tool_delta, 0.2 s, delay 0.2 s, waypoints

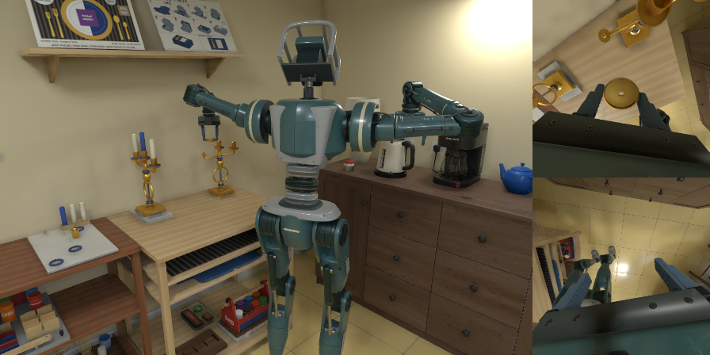R 578 287 1460, 0 100 0, 89 0 -45, 110. L -303 340 1893, 0 100 -1, 100 0 0, 58. Base. Camera 696, 0 28 96, 100 2 0

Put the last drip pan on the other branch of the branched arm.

R500500500500500500500 L537467502500500501488 B500500500
